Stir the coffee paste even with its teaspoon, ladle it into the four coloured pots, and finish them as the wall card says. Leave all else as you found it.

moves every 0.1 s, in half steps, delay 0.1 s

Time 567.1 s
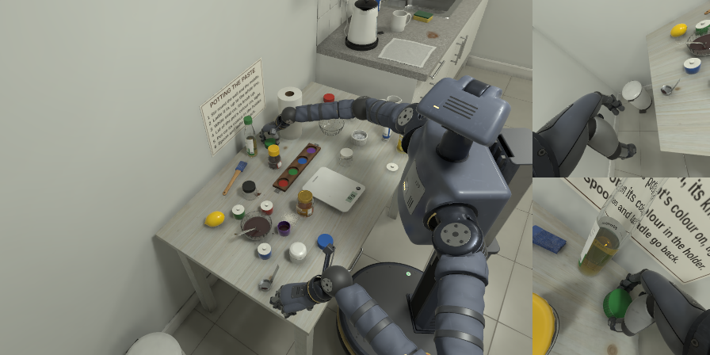C547 R486793581500600500418500557050t515515624i524579626m506580625r490540564l479539558e583727551 L504748360500600500599500486066t515494625i524412626m507413625r490460566l479460559e576700290

R500494500t503535491r500500497l501500498
R501484498r500500497l500500498
R501468498m500481495r500500497l500500498
R502454497
R503436485500498500500t503536490r500501497l500501498
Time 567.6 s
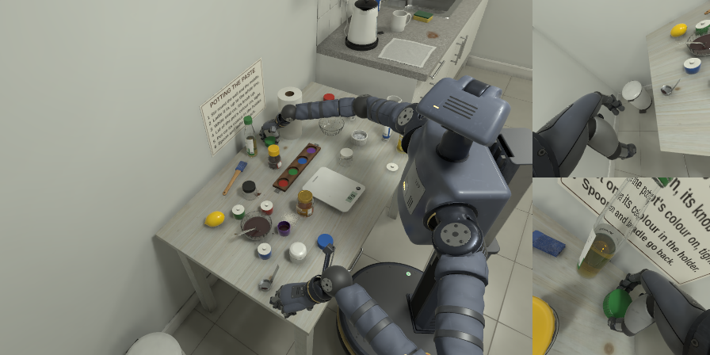C547 R486788580500600500418500557050t515514625i524578625m506579625r490540559l479539554e584725552 L504748360500600500599500486066t515494625i524412626m507413625r490460566l479460559e576700290

R506424475
R510414463500496500500e522458524
R512410452500496500500r499501499l500501499e524456522
R514410443500496500500
R516420437500494500500
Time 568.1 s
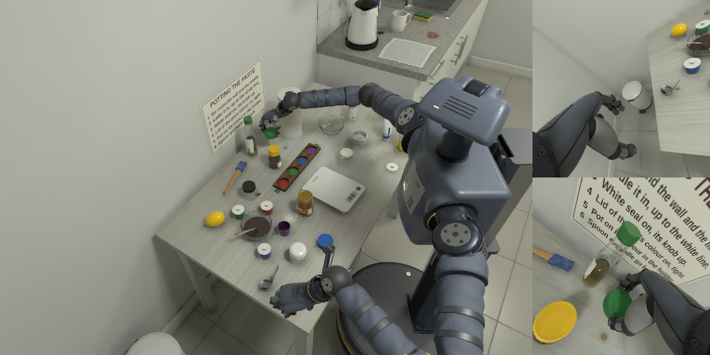C547 R488767571500600501417499555049t515514625i525578625m507579625r490541557l478541552e589716557 L504748360500600500599500486066t515494625i524412626m507413625r490460566l479460559e576700290

R518438427498494499500r500502499l500501499
R519458415498494499500
R516478406498492499500
R512494398498490499500
R500502394500490500500
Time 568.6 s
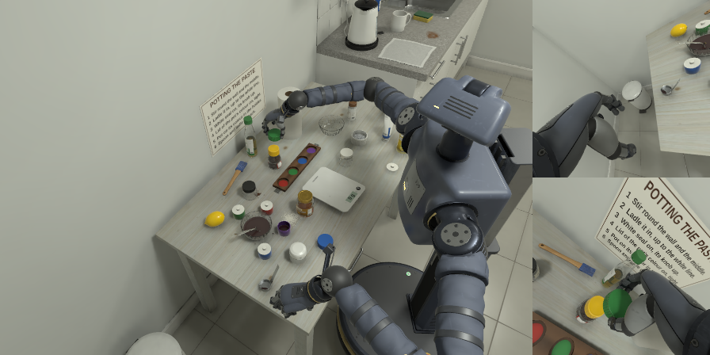C547 R493755550500600500413500550049t515514625i525578625m507579625r490543556l478542551e592711559 L504748360500600500599500486066t515494625i524412626m507413625r490460566l479460559e576700290

R488502393500490500500
R476500394498490499500
R467500395498490499500e434538465
R464500395500488500500
R463498397500488500500
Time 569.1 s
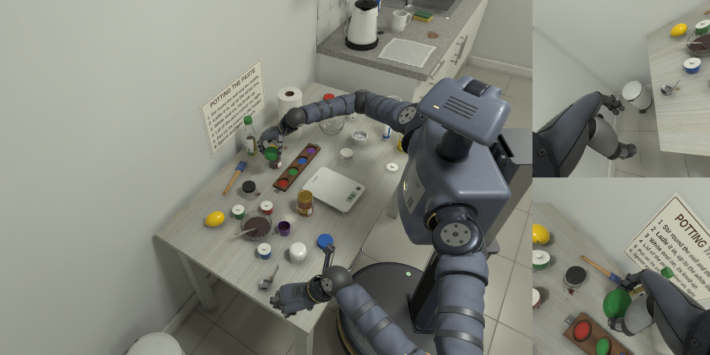C547 R487755522500600500409500542049t515514625i525578625m507579625r490543556l478542551e581720553 L504748360500600500599500486066t515494625i524412626m507413625r490460566l479460559e576700290

R458500401500490500500
R449500407500490500500
R436500414500490500500
R426500422500492500500
R421502428499492502500
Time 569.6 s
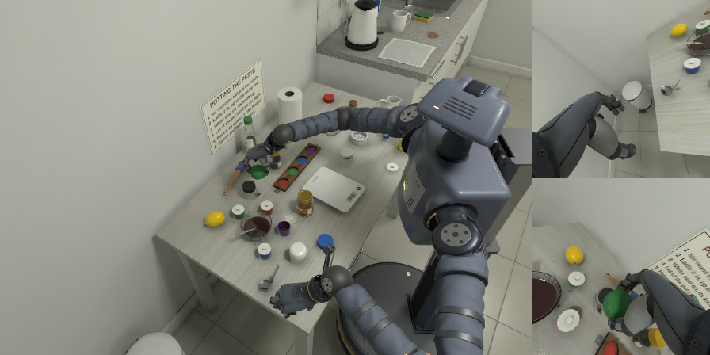C547 R473755497500600500406500533049t515514625i525578625m507579625r490543556l478542551e561728538 L504748360500600500599500486066t515494625i524412626m507413625r490460566l479460559e576700290

R422506431499492502500
R428520439499492502500e448494435
R440534450500494500500
R457546467502496501500
R474550481500496503500
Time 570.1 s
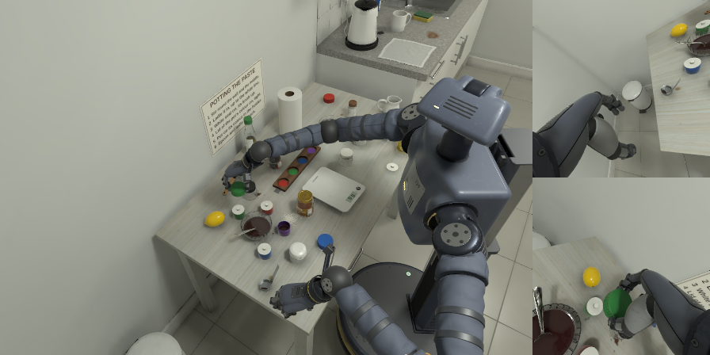C547 R455760480501600500404501527049t515514625i525578625m507579625r490543556l478542551e545727520 L504748360500600500599500486066t515494625i524412626m507413625r490460566l479460559e576699290

R489540492499498502500
R496524499
R500512500t504536490i497481496
hold
hold
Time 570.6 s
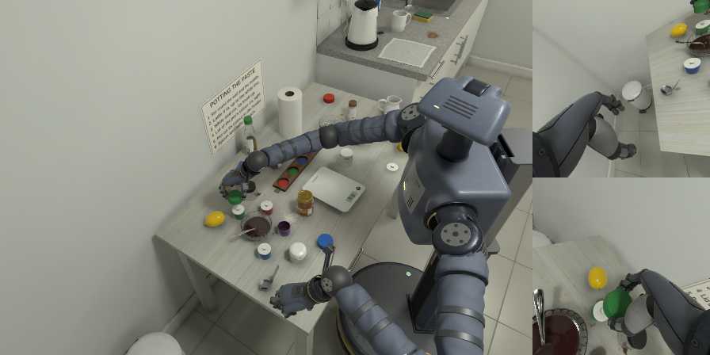C547 R452768479500600500403500526049t516514625i524578625m506579625r490543556l478542551e544730515 L504748360500600500599500486066t515494625i524412626m507413625r490460566l479460559e576699290

hold
R499506502500500497500
R496518502497500490500
R492534501496500482500
R490546503495502476500
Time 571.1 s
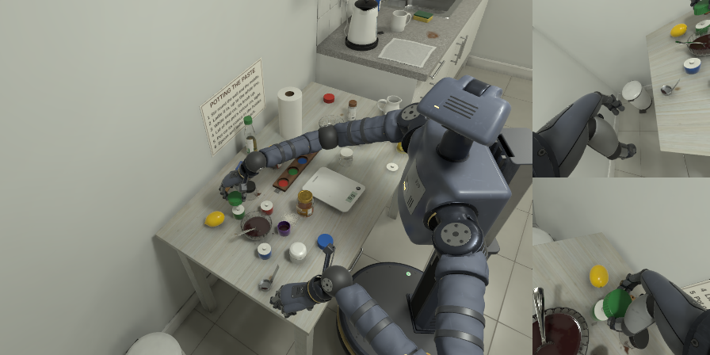C547 R452770479505600499403505526049t516514625i523578625m506579625r490543556l478542551e544730514 L504748360500600500599500486066t515494625i524412626m507413625r490460566l479460559e576699290

R492550501494502478500
R493546503494500484500
R499534502497500490500
R502524501500500497500
R506516499
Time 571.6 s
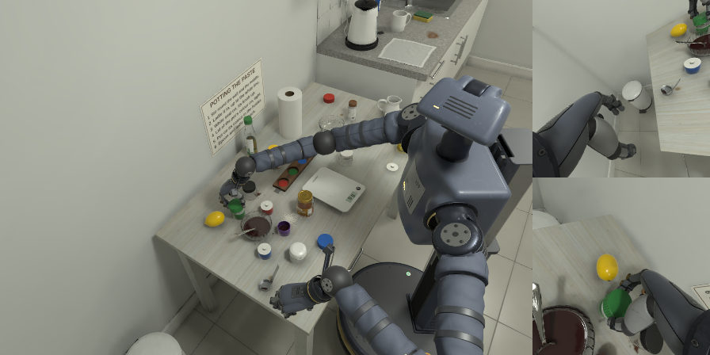C547 R451781479520598494406521526049t516514625i523578625m506579625r490543556l478542551e540729506 L504748360500600500599500486066t515494625i524412626m507413625r490460566l479460559e576699290

R508510499500500503500
R508504499503500507500
R510504497503500512500t502536490m500482495
R511504498505500521500
R510504497507500525500e528520533
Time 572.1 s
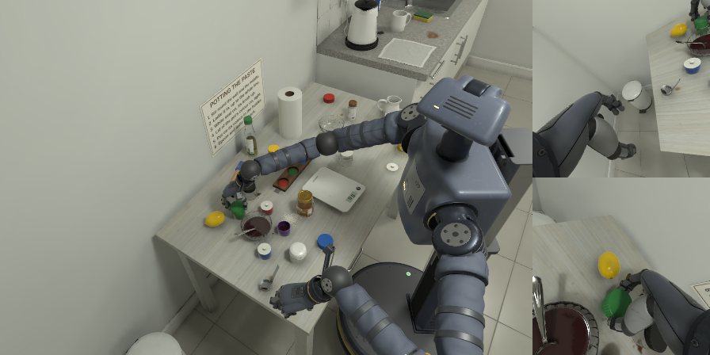C547 R453784479513599496404514526049t516514625i523578625m506579625r490543556l478542551e542732508 L504748360500600501599500486066t515494625i524412626m507413625r490460566l479460559e576699290

R507504500505500521500
R504502498502500514500
hold
hold
hold
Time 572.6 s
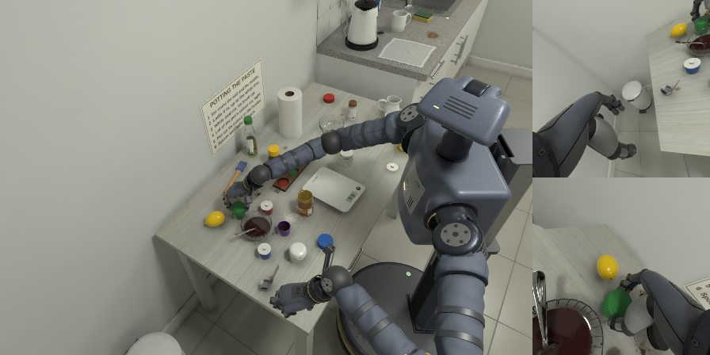C547 R453784478500600500404500526049t516514625i523578625m506579625r490543556l478542551e547736514 L504748360500600500599500486066t515494625i524412626m507413625r490460566l479460559e576700290

hold
hold
R500504500500516500500
R500508500500536500500
R500510497500560500500
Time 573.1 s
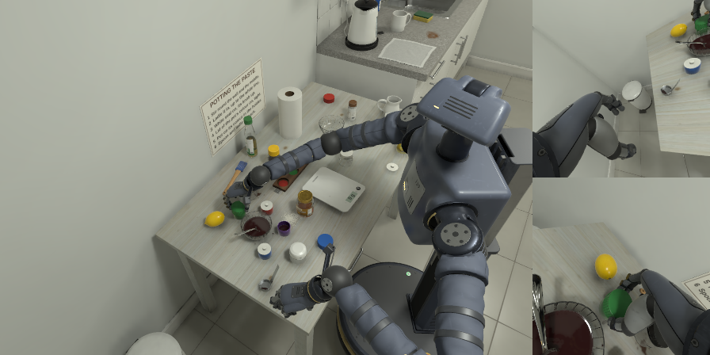C547 R453785478500600499406500534049t516514625i523578625m506579625r490543556l478542551e547736513 L504748360500600500599500486066t515494625i524412626m507413625r490460566l479460559e576700290

R498510499501580498500
R498514499501578498500
R500514500503560500500
R502514501501536498500
hold
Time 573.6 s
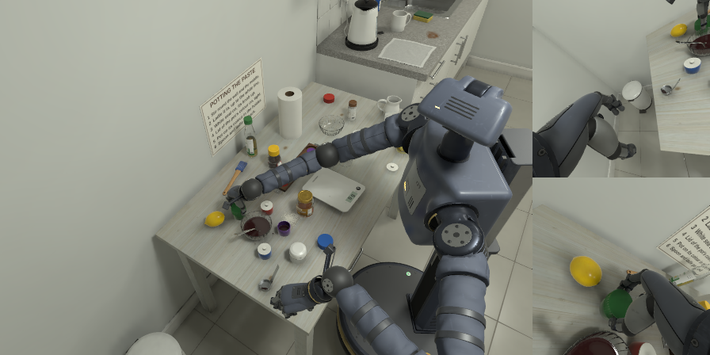C547 R453785478499600500440499580049t514514624i524578625m507579625r490543556l478542551e541736497 L504748360500600501599500486066t515494625i524412626m507413625r490460566l479460559e576700290

hold
hold
hold
hold
R502506501 L504494505507502497500t500502500i499498500m500498500
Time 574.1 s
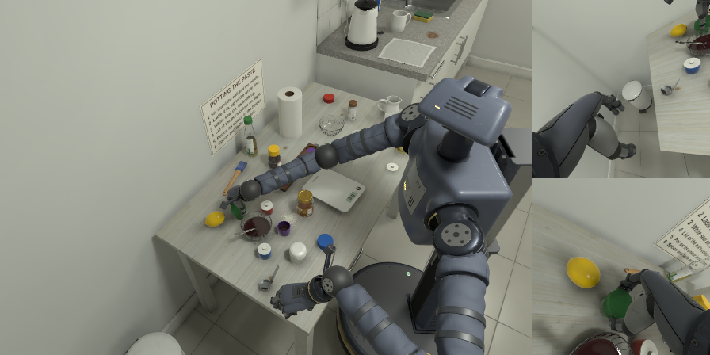C547 R453785478499600500443500582049t514514624i524578625m507579625r490543556l478542551e540736494 L504748360500600501599500486066t515494625i524412626m507413625r490460566l479460559e576700290

R502498501 L511484513517504497500
R503482500500498500500 L525474523532510496500i500499500
R507462497500494500500 L540468534546514491500
R515444489502482501500 L550468543559516486500
R524438480500468500500e510496544 L554478549566518484500
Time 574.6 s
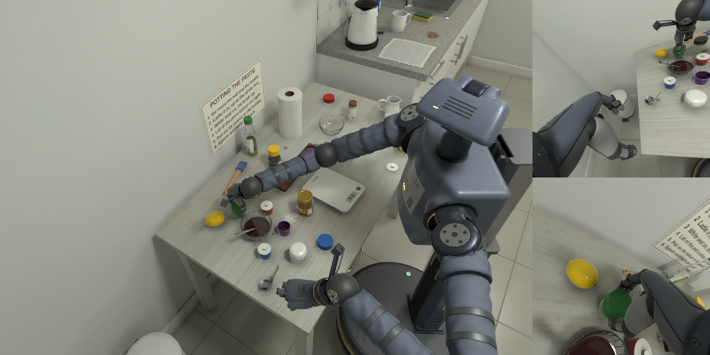C547 R454780478500600500440500580050t515514624i524578625m507579625r490543556l478542551e540735496 L510742367507596526598499478069t515495625i524411626m507411625r490460566l479460559e583696288

R533442472500456500500e516498556 L548490547566518481500
R538446468500446500500 L539500545561516480500
R544450463501440498500 L527504544558514481500
R545450461500438497500 L516508543557514479500
R546448460498436499500 L509508546558516475500
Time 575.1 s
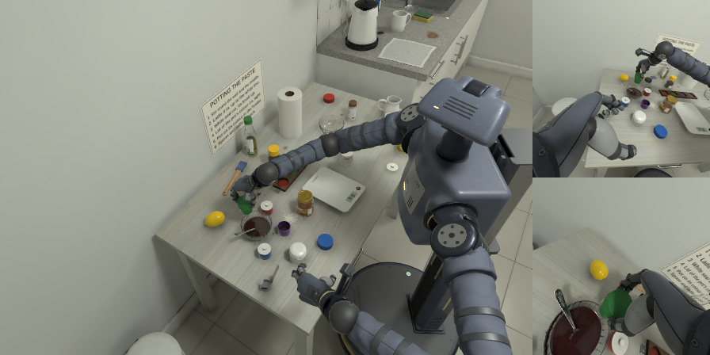C547 R464765469499600501411499546050t515514624i524578625m507579625r490543556l478542551e544735509 L522740381529565570593499463069t515495625i524411626m507411625r490460566l479460559e591694286

R549444456498430499500 L503510551562518473500
R553440454500426500500e510476544 L496508556564518470500e446594527
R553438454500426500500t505536490i498482497 L493508557563518467500e458628541
R553440454498426499500 L496510556560518464500e475650558
R552438451498426499500 L493510557560518462500e485654575
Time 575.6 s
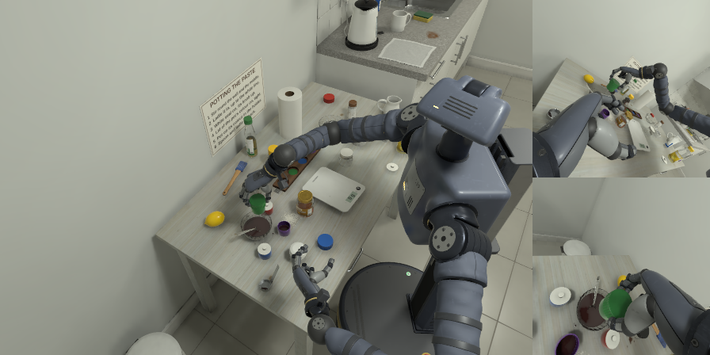C547 R477750457499600501402499483050t516514624i524578625m507579625r490543556l478542551e548731521 L522740395552509585585500448069t515495625i524411626m507411625r490460566l479460559e579714292

R553436454498424499500 L488512561559518459500e488650595
R554436453498424499500 L479512564558518458500e489640615
R554436453498424499500 L468510565556520457500e487624631
R552436451498424499500 L455510566553520454500e486606643
R552436451498424499500t501535490i498481496 L448508566552518451500e487586651
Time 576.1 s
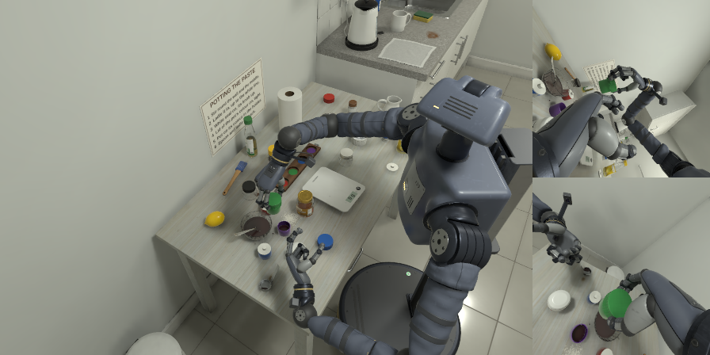C547 R492734445499600500435500424050t517514624i524579625m507579625r490543556l478542551e545723523 L517740410556446563575500433069t515495625i524411626m507411625r490460566l479460559e575752319

R552436451498424499500 L449506564550518452500e494564649
R553438454500426500500 L454500560544518453500e499544635
R549444456501432498500 L465490551534514463500e505528602
R541452463500442497500 L479480539524510473500e511518570
R529466474498460499500 L494470525512504484500e520512541
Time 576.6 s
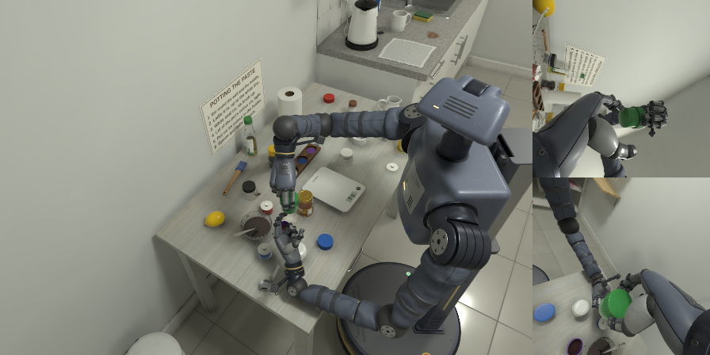C547 R505718433499600500496500400050t516514624i524578625m507579625r490543556l478542551e537715514 L504739424534410527564501423069t515495625i524411626m507411625r490460566l479460559e574768355

R517480483500476500500 L507462517505502494500e525510523
R507490493500490500500 L513458512501500498500e524508515
L515458511e520506507
R500500500 L512462511
L509468509
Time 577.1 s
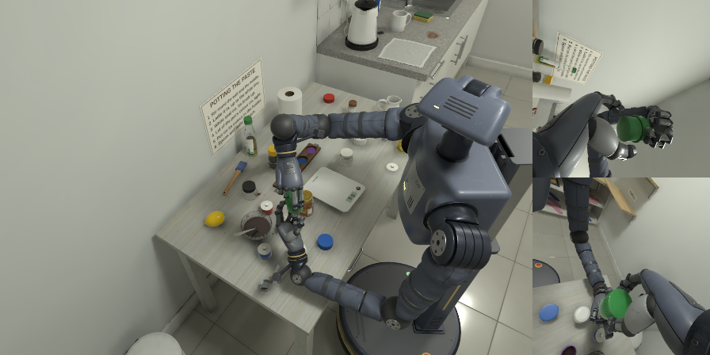C547 R508714430499600500512500401050t516514624i524578625m507579625r490543556l478542551e534712509 L506729428529407523563500422069t515495625i524411626m507411625r490460566l479460559e579770362

L506478505
L506486502t500497500i500504500m500505500
L503494502t500490500i500511500m500512500
Lt500490500i500511500m500512500
Lt500490500i500511500m500512500
